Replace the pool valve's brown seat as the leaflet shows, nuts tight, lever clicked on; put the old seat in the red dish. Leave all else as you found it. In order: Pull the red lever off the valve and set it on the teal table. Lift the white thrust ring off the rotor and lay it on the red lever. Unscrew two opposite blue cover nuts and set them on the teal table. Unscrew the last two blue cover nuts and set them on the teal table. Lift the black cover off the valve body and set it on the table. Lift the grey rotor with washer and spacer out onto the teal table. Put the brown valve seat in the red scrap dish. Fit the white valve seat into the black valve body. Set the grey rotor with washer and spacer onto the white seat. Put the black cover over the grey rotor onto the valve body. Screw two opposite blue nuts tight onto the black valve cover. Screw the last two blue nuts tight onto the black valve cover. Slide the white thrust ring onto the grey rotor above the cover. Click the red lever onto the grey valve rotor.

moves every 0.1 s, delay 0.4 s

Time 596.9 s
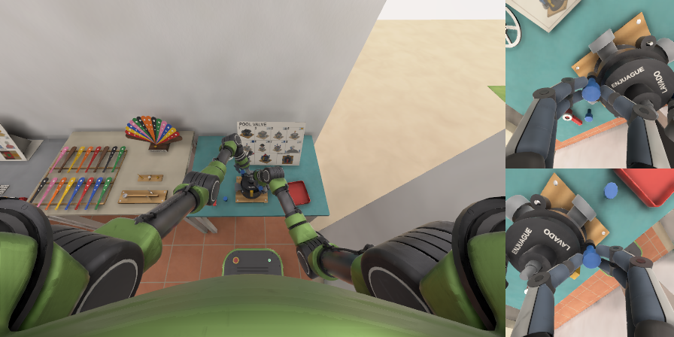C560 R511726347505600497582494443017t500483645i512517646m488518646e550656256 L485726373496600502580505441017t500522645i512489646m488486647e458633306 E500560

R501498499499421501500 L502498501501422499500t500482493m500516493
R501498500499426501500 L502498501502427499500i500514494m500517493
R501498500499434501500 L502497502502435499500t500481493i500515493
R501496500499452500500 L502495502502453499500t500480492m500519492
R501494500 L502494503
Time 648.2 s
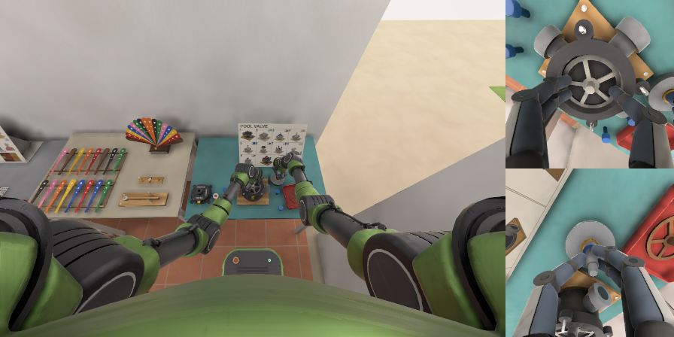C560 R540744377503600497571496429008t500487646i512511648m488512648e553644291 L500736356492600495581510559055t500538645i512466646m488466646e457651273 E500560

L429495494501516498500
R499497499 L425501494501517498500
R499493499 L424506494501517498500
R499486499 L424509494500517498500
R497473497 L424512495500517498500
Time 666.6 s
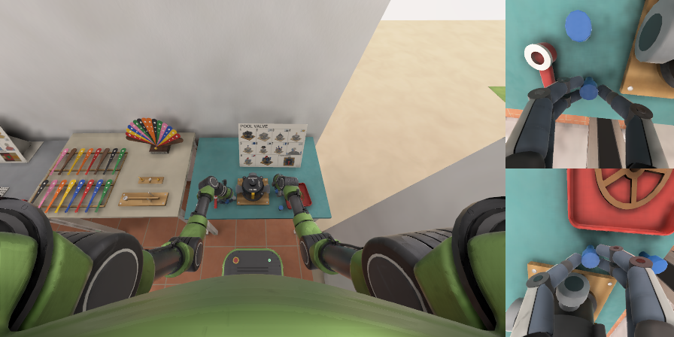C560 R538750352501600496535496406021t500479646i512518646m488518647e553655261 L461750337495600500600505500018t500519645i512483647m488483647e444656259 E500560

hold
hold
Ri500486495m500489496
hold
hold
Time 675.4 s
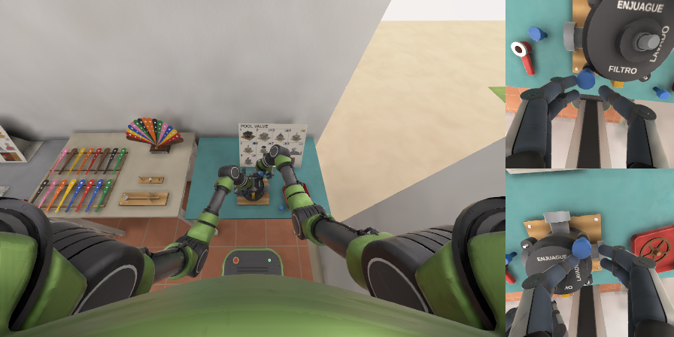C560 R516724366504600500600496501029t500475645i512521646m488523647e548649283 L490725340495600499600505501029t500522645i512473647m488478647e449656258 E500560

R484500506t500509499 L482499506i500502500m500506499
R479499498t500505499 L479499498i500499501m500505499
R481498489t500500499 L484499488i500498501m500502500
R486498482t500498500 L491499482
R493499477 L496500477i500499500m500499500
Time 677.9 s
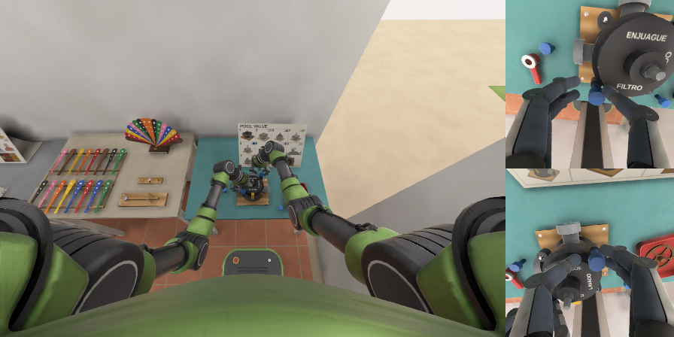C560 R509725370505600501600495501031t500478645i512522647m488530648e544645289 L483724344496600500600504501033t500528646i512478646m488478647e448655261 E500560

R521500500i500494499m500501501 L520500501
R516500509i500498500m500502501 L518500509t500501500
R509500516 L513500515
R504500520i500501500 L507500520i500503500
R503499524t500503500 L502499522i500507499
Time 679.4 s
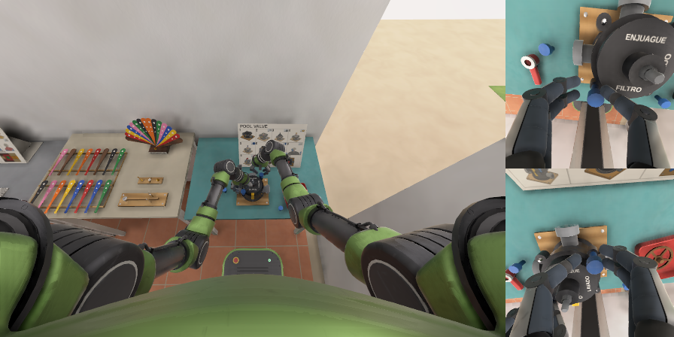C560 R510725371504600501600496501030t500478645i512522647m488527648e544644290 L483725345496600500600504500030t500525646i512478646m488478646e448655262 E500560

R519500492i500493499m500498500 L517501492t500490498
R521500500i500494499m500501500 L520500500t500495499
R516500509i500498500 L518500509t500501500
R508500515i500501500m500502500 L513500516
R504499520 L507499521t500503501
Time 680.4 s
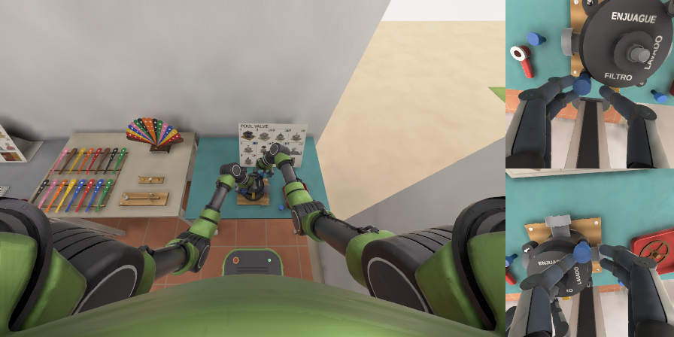C560 R516725369504600500600496501035t500470647i512522647m488522646e547647286 L490725343495600499600505500032t500523645i512472648m488476647e450655261 E500560

R493498483t500499500 L499499483i500498501m500502500
hold
L500499494
Lm500499500
hold
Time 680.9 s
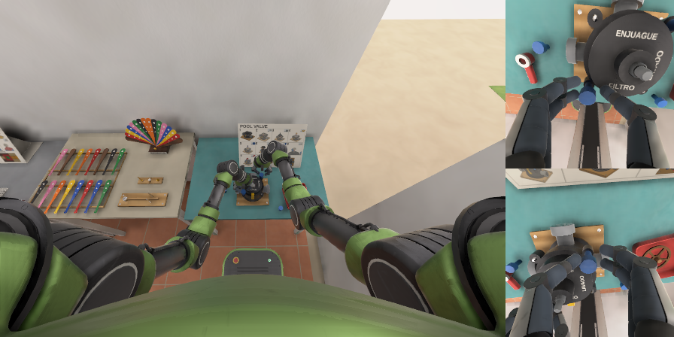C560 R513725370504600500600496501027t500479645i512522647m488522646e545645288 L487725344496600499600504500029t500524646i512479646m488477647e449655261 E500560

hold
R500499499
hold
R499498497 L500499497
L500499497
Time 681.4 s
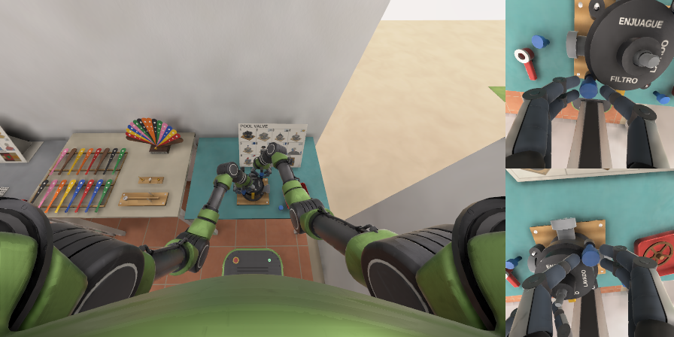C560 R512725369504600500600496501029t500477645i512522647m488522646e545646286 L487725343496600500600504500029t500524646i512478647m488477647e449655260 E500560

hold
hold
hold
R493499499 L492499499
R487499497 L486499497
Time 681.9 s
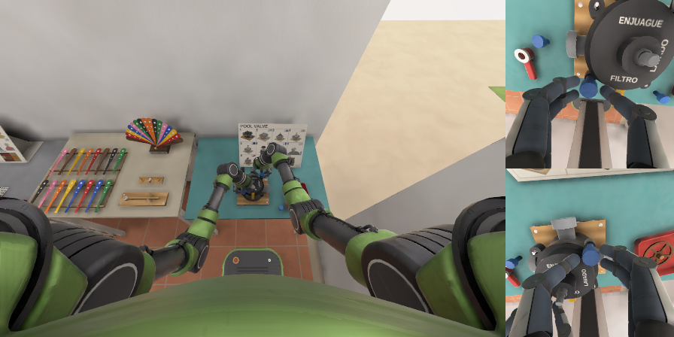C560 R512725368504600500600496501029t500477645i512522647m488522646e545646286 L487725342496600500600504500029t500524646i512478647m488477647e449655260 E500560

R488499491 L484499491
R495499486 L489500486
R504499484i500495499m500497500 L498500484t500496499
R512499486 L508500487t500493498
R518500492i500491498m500499500 L516500493t500493498
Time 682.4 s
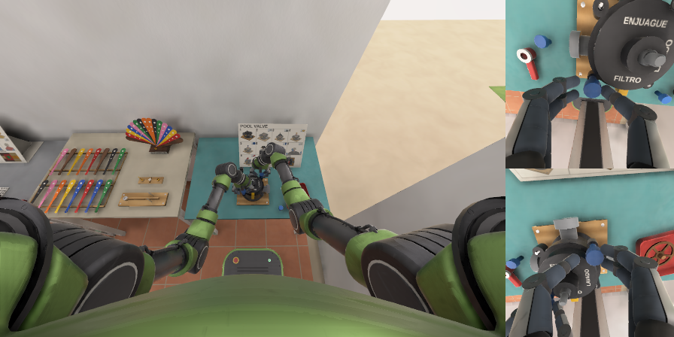C560 R510725368504600500600496501031t500477645i512525647m488525647e545646286 L485725342496600500600504500032t500526646i512478647m488477647e448655259 E500560

R521499499i500492498 L521499500
R516500508i500498500 L519500509t500500501
R509500515i500501500 L514500516t500501501
R504500520 L507500520i500503499
R503499524t500502500i500502500 L501499522i500508498
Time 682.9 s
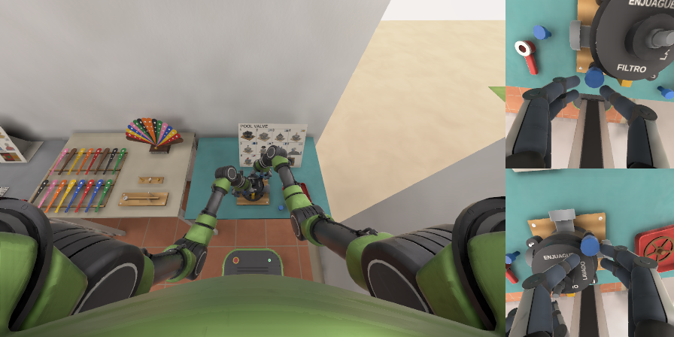C560 R513725365504600501600496501029t500477645i512522646m488523647e546649282 L487725338496600500600504500028t500523645i512478647m488477647e448656256 E500560

R498500521t500505500 L493500518i500510498
R491500514t500508499 L487499514i500509498m500503500
R483500505t500508499 L481499507i500503500m500506499
R479499497t500504499 L479499498i500499500m500506499
R481498489t500499500 L484499489m500502500
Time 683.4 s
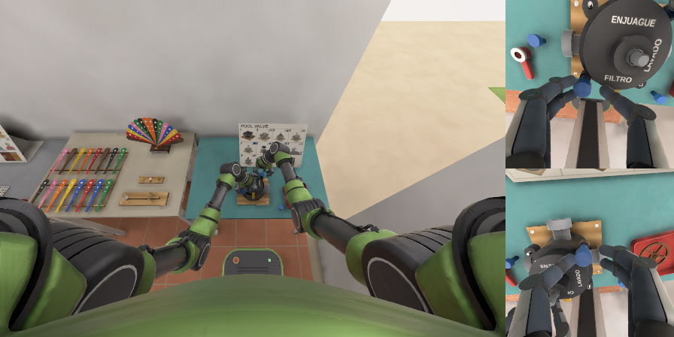C560 R516725371504600500600496501035t500471646i512522646m488522647e547646288 L490725344495600499600505500032t500523646i512475647m488473647e450655263 E500560

R487498482 L491499482
R493499477 L496500477m500499500
R499499476m500491498 L497500474
R506499479m500490498 L502501478t500492498
R513500483i500495499m500492498 L509501485t500490498
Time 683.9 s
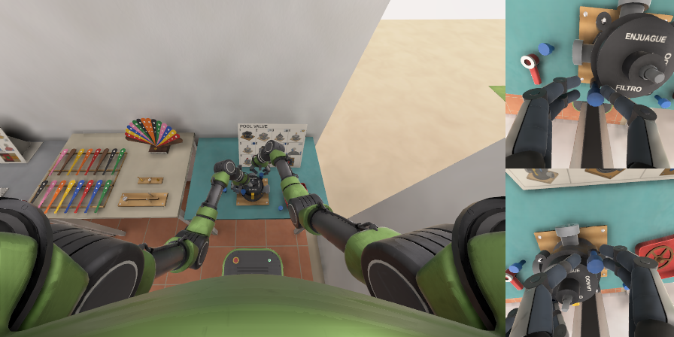C560 R510725371504600501600496501031t500478645i512522646m488528648e544644290 L483725345496600500600504500030t500526646i512478646m488479647e448655262 E500560

R519500491i500492499m500498500 L517500493t500491497
R521500500i500493499m500501500 L521500500
R516500509i500498500m500502501 L519500509t500501500
R509501515 L514500515t500503501
R504500520i500501500 L507499520i500503500
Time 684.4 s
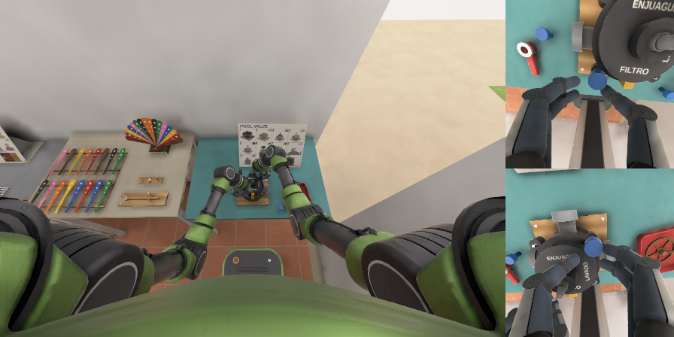C560 R511725364504600501600496501029t500476645i512525647m488520646e545648283 L485725338496600500600504500028t500523645i512478646m488478647e447656256 E500560

R503499523m500501500 L501499522i500507499
R497500520t500506499i500501500 L493500518i500510499
R490500514t500508499 L487499514i500509498
R483500506t500509498 L482499506i500502500m500506499
R479499498t500505499 L479499498i500499500m500505499
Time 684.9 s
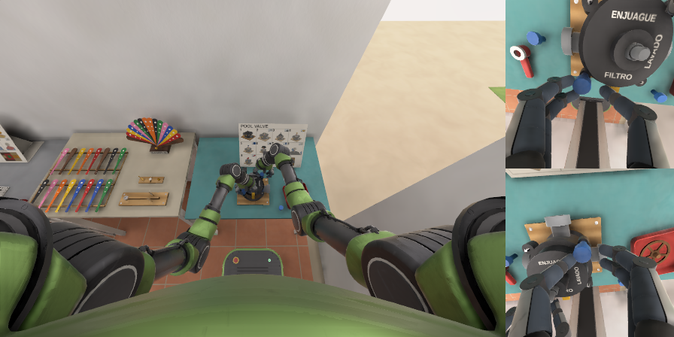C560 R516725369504600500600496501034t500471646i512522646m488522647e547647286 L490725343495600499600505500032t500523645i512471648m488476647e450655261 E500560

R482498489t500500499 L484499489m500502499
R487498482t500498501 L491499482m500499500
R493499477m500496499 L496500477i500499500m500499500
R499500475m500491498 L497501474
R507499479m500490498 L502501478t500492499
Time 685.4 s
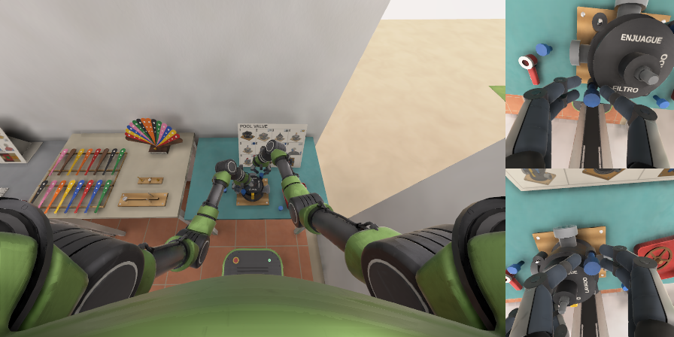C560 R511725372504600500600496501027t500479645i512522646m488524647e544644290 L484725345496600499600504500028t500523645i512479646m488478646e448655262 E500560

R513500483i500495499m500491498 L509501485t500490498
R518500491i500493499m500498500 L517500493t500490498
R521500500i500494499m500501501 L521500500t500495499
R516500508i500498500 L519500509t500501500
R509500515m500502500 L514500515t500503501
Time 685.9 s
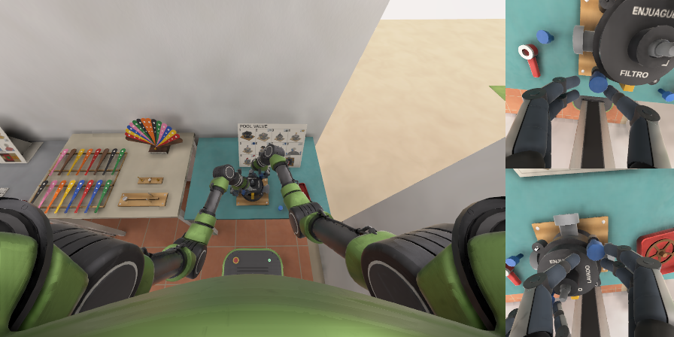C560 R510725365504600501600496501031t500477646i512528647m488522646e544648283 L483725339496600500600504500032t500527646i512478647m488478646e446656256 E500560

R504500520i500501500 L507499520
R503499524t500502499 L501499522i500507499
R497500521 L493500518t500501500i500510498
R490500514t500508498 L487499514i500509498
R483500506t500508498 L481499507i500503499m500506499
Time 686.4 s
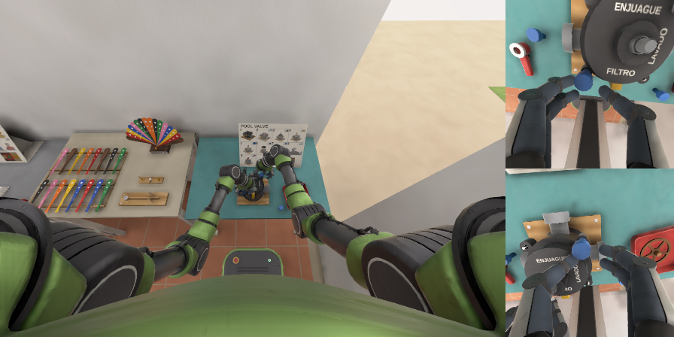C560 R516725366504600500600496501032t500473646i512522647m488522647e547648284 L490725341495600499600505500031t500522645i512470648m488478646e449656259 E500560

R479499497t500504499 L479499499i500499500
R482498489t500500501 L484499489i500498501m500502500
R487498482t500498501 L491499482i500498501
R493499477 L496500477m500499500
R499500475m500491499 L497501474
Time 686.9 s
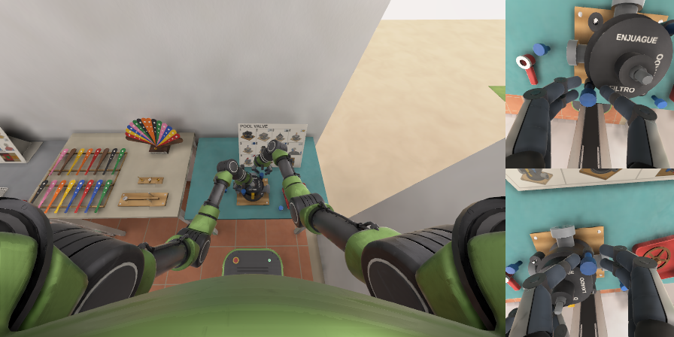C560 R512725372504600500600496501028t500478645i512522647m488522646e545644290 L486725346496600499600504500028t500523645i512480646m488477646e449655263 E500560

R507500479m500490498 L503501477t500492499
R513500483i500495499m500491498 L510501484t500490498
R518500491i500492499m500498500 L517500493t500490498
R521499500m500501501 L521500501t500496499
R516500509i500498500m500503501 L519500509t500501500
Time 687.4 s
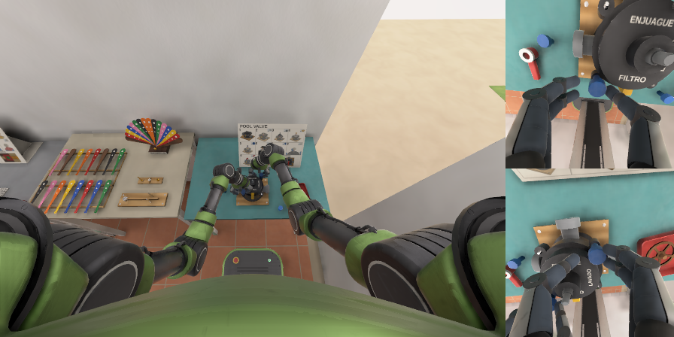C560 R509725367504600501600496501033t500476646i512528648m488525647e544647285 L483725340496600500600504500036t500530647i512478647m488478646e447656257 E500560

R509500515m500502500 L513500515t500503501
R504500520i500501500 L507499520
R503499523 L501499522i500508498
R497500520t500506499i500501500 L493500518i500510498
R490501514t500508498 L486500514i500509498m500503500
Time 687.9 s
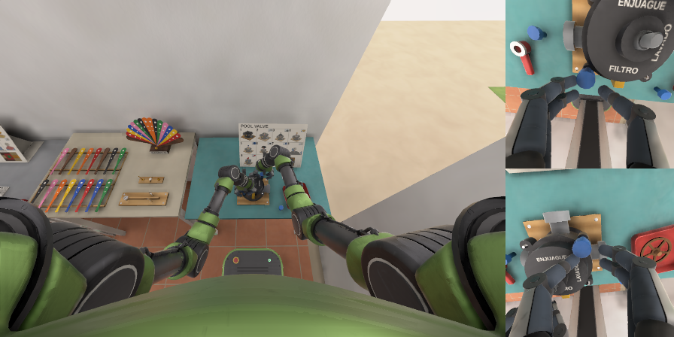C560 R516725366504600500600496501029t500475646i512521647m488522647e547649283 L490725339495600499600505500029t500521645i512473648m488477646e449656258 E500560

R483500505t500509498 L481500506i500502500m500506500
R479499498 L479499498i500499500m500506499
R482498489t500500501 L484498489m500502500
R487498482t500498501 L492498482
R493499477m500496499 L496500477i500499500m500499500
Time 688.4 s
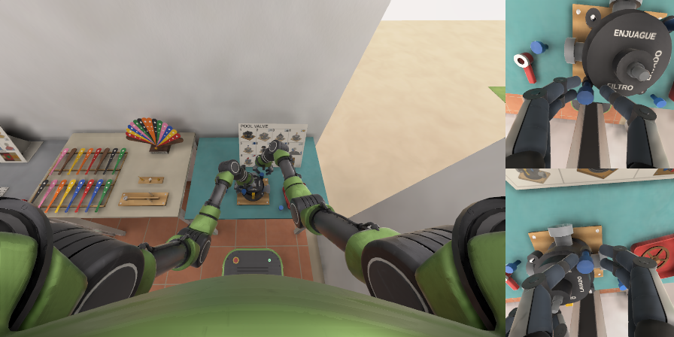C560 R514725372504600500600496501029t500476646i512522647m488523647e546644290 L488725346496600499600504500029t500523646i512480646m488475647e450655263 E500560

R499499475m500491499 L498501474t500495499
R507499479m500490498 L502501478t500492498
R512500484m500491498 L509500486t500490498
R509500498i500493498m500498499 L511500500t500490498
R504500511i500493498m500501500 L510499512t500495499
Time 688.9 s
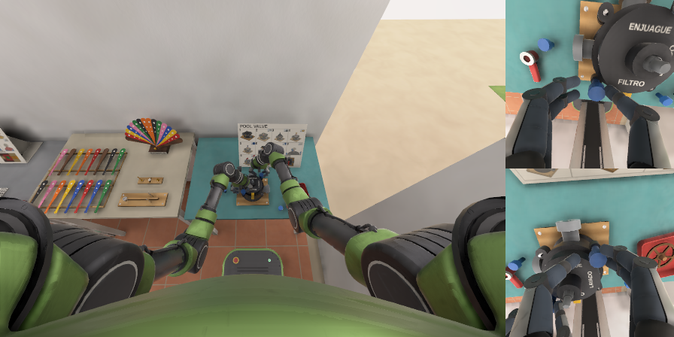C560 R509725368504600501600496501033t500477646i512525647m488529648e544646287 L483725342496600500600504501035t500531647i512478646m488478647e447655259 E500560

R501500514i500498500m500503501 L507500515t500501500
R500500511i500498500
Lt500503500
Ri500499500
Ri500501500
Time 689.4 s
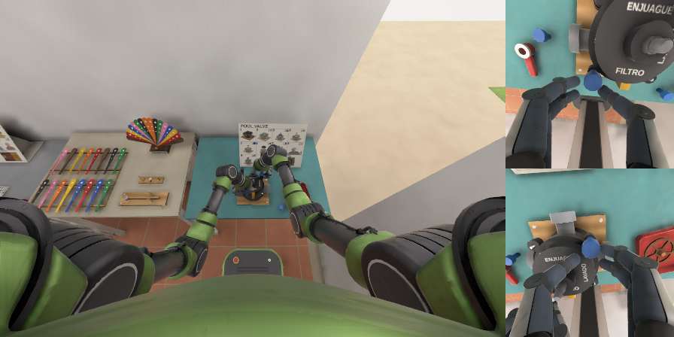C560 R512725367504600501600496501028t500477646i512523646m488521646e546648285 L487725341496600500600504500026t500521645i512478646m488478647e448656258 E500560

Ri500501500
R499499498 L499499498
R493500499 L493500499
R488500499 L486499499
R489499493 L485499493
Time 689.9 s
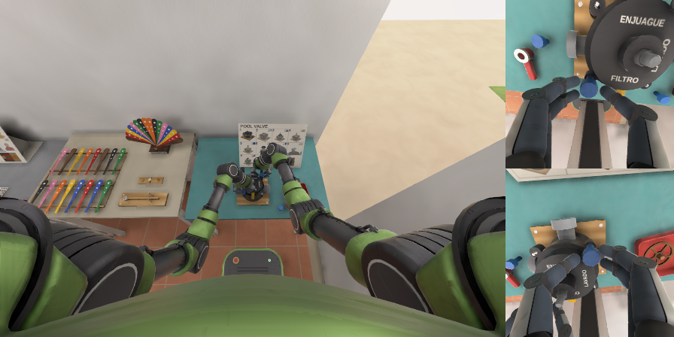C560 R512725368504600500600496501028t500477646i512522647m488522647e545646286 L487725342496600500600504500029t500524645i512478646m488478647e449655260 E500560

R495499486 L489499486
R504499484i500495499m500497499 L499500484t500495500
R512500485i500493499m500497499 L508500487
R518499491i500491499 L516500493t500492499
R521499499i500492499 L521499500t500497499
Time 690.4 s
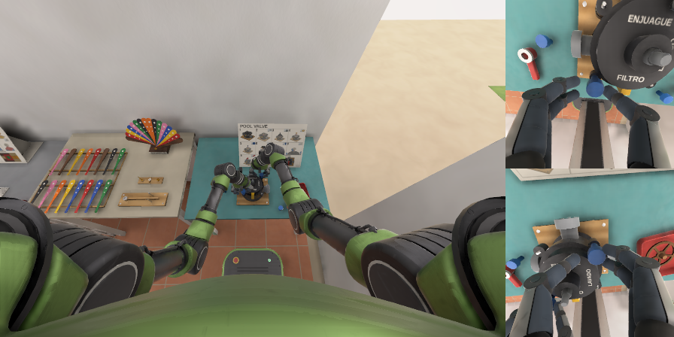C560 R509725368504600501600496501032t500477646i512527647m488525647e544646286 L484725341496600500600504500034t500529646i512478646m488478647e447656258 E500560

R516500508i500498499 L519500508t500500499
R509500515i500501500 L513500515t500502500
R504500521i500503500 L507500521
R503499524 L501499523i500507499
R497499522t500504498 L493500519i500510499
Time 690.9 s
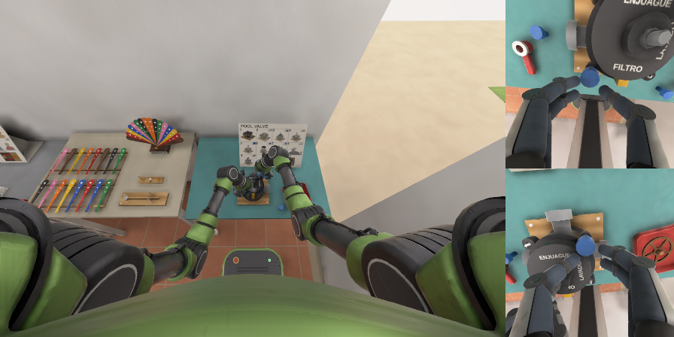C560 R515725365504600501600496501027t500477646i512520647m488522646e547649282 L489725339496600500600504500027t500522645i512477647m488478647e448656257 E500560

R490499516t500508498 L487499515i500509499
R483500506t500508498 L481499507i500503500m500505499
R479499498 L479499498i500499500m500505499
R482498489t500501500 L484499488m500502499
R487498482t500499500 L492499482m500501500
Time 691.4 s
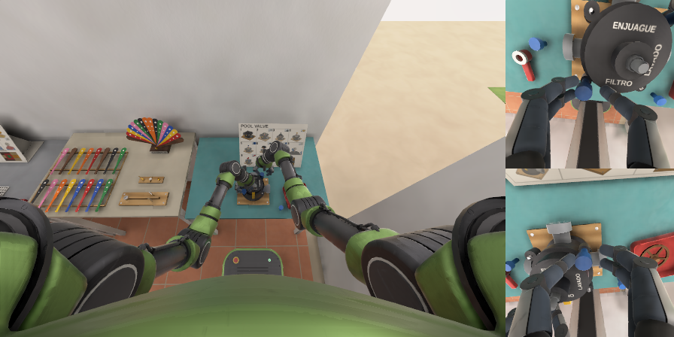C560 R516725372504600500600496501033t500472646i512523646m488522646e547645290 L489725346496600499600504500031t500524645i512478647m488473647e451655264 E500560

R493499476 L496499477t500499500m500499500
R499499475m500492498 L498500474
R507499479m500490498 L503501477t500492499
R513500482m500490498 L510501483t500490498
R518499490i500493499m500497500 L517500492t500490498
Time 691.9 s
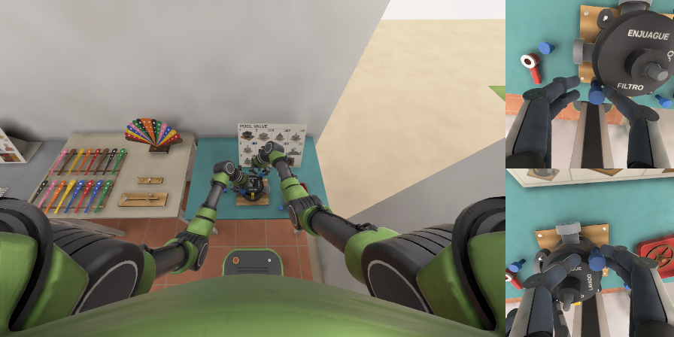C560 R509725369505600501600495501032t500478645i512523646m488530648e544645289 L483725344496600500600504501033t500529646i512478647m488478646e448655260 E500560

R521499499i500494499m500501500 L520500500t500496499
R516500509i500498500 L518500509t500501500
R507501515 L513500516t500503501
R495500514 L507499521
R487499511t500501500 L501499523i500507498
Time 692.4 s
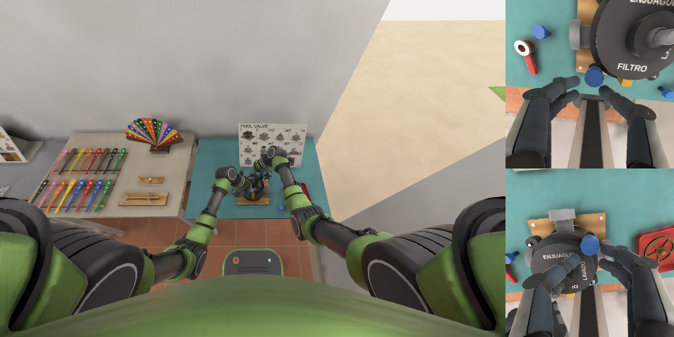C560 R513725365504600501600496501028t500477645i512523647m488520646e547649283 L487725338496600500600504500026t500521645i512478647m488477646e448656256 E500560

R488499507t500503500 L493499518i500510498
R492499502t500503500 L486498515i500509498m500503500
Rt500501500 L481499506i500503500
L479499498i500499500m500506499
L485499489m500502500
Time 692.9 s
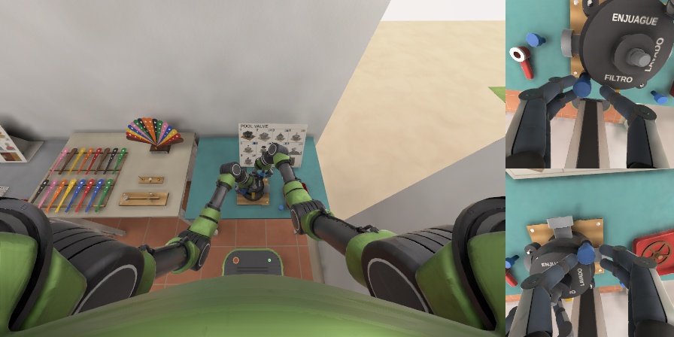C560 R514725369504600500600496501030t500475645i512522647m488522646e547647286 L490726344495600499600505501033t500523646i512474647m488473647e450655262 E500560

L492499483
L496500477m500499500
L498501473t500496499
L503501474t500493498
L510501482t500489498
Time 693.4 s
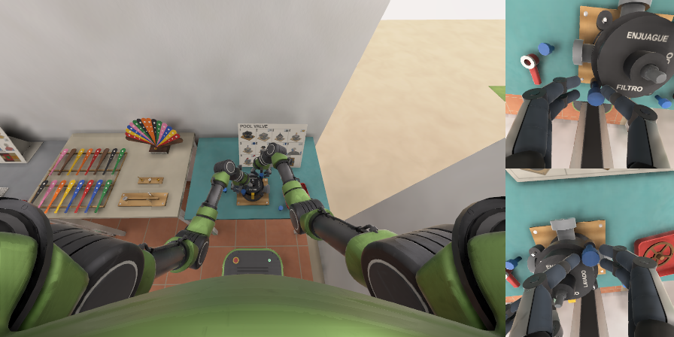C560 R512725368504600500600496501028t500477645i512522647m488522646e545646286 L484725345496600500600504500031t500526646i512478646m488478647e448655262 E500560

L517500492t500489497
L521500501t500496499
L519500510t500501500
L513500516t500503501
L507499520i500503500
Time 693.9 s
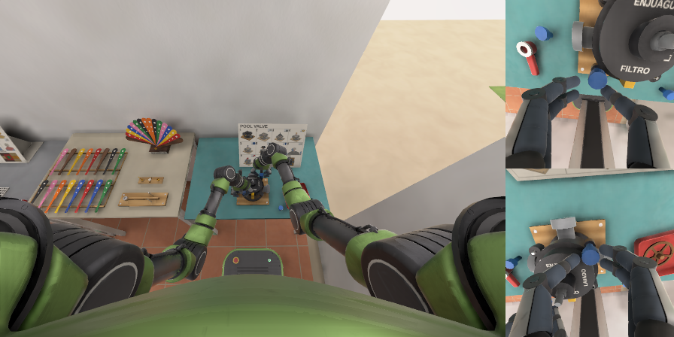C560 R512725368504600500600496501028t500477645i512522647m488522646e545647286 L485725338496600500600504500028t500523645i512478646m488478647e447656256 E500560

L501498521i500508499
L493498517i500510499
L486498515i500510498
L481499508i500504499m500506499
L479500500i500499500m500506499
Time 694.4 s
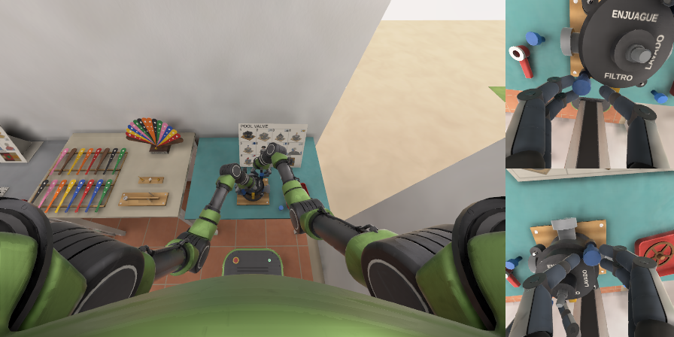C560 R512725368504600500600496501029t500477645i512522647m488522646e546646286 L490726342495600499600505501032t500523645i512471648m488476647e449655260 E500560

L484499490m500502499
L492499483
L496499477m500499500
L498501473
L503501475t500493498
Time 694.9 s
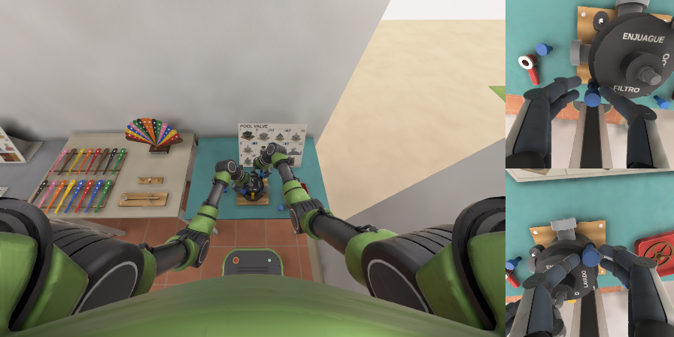C560 R512725368504600500600496501029t500477645i512522647m488522646e545646286 L484725346496600499600504500028t500523645i512479646m488478647e449655263 E500560

L510501482t500490498
L517500492t500490498
L521500501t500496499
L519500509t500501500
L513500515
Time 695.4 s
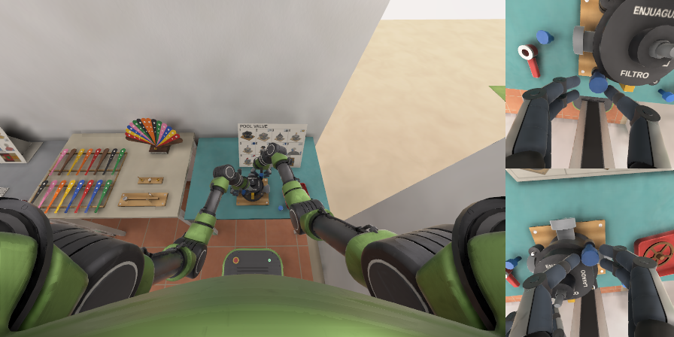C560 R512725368504600500600496501029t500477645i512522647m488522646e545647286 L484725339496600500600504500032t500527646i512478646m488478646e447656256 E500560

L507499520t500502501
L501499522i500508499
L493499517i500510498
L488498514i500510498m500503500
L490499501i500504499m500507499
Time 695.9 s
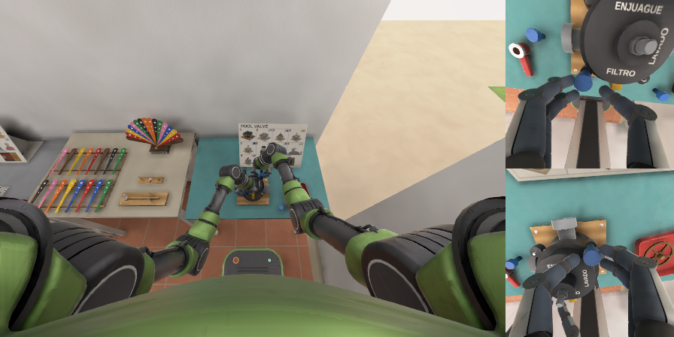C560 R512725368504600500600496501029t500477645i512522647m488522646e546646287 L490726341495600499600505500032t500523645i512470648m488478646e449656259 E500560

L495499489i500499500m500506499
L499499485m500502499
L500499487
L500499493
Lm500499500
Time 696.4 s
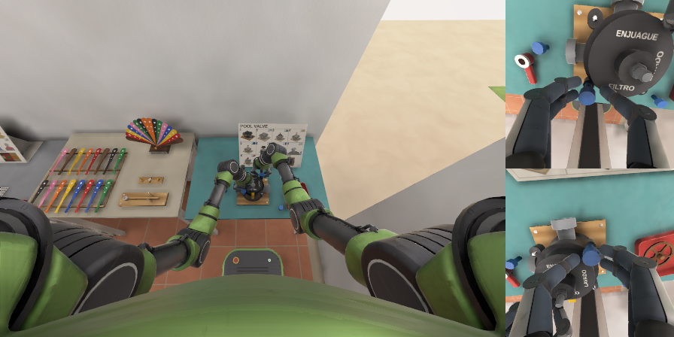C560 R512725368504600500600496501029t500477645i512522647m488522646e545646286 L487725345496600499600504500028t500523646i512480646m488477647e449655263 E500560

hold
hold
hold
hold
hold
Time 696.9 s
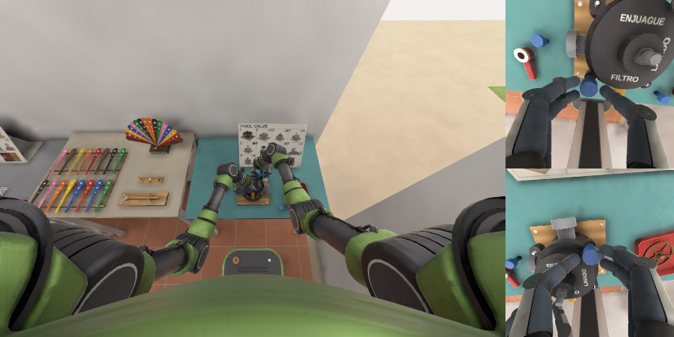C560 R512725368504600500600496501029t500477645i512522647m488522646e545646287 L487725342496600500600504500028t500523646i512478646m488478646e449655260 E500560

R500500499 L500500499
hold
hold
hold
hold
